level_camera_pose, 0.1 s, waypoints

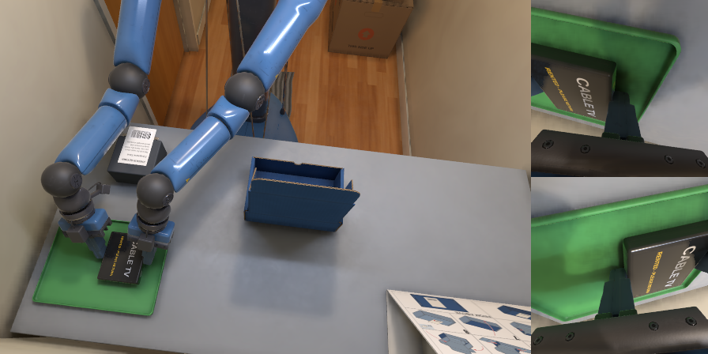R -372 872 182, 12 86 -50, 99 -16 -2, 0. L -252 873 168, -22 86 -46, 97 15 -19, 0. Base. Camera 896, 4 91 41, 100 -5 0
R407718296512586450599484498000 L437718292478586454597515481000 B500500500

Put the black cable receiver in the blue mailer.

R408718295511586451599486497000 L436718292477586454597515481000 B500501500
